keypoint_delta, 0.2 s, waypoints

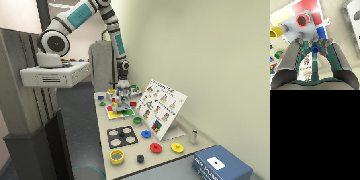R -83 373 909, 0 100 0, 81 0 58, 24, tips 0 -19 146, 18 -7 146, 13 16 146, -13 16 146, -18 -7 146. Base. Camera 473, 1 32 95, 100 -2 0

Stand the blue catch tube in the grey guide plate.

R501477503497500497504500502t500498500i503499500m501501500r499501500l497499500 B500500500
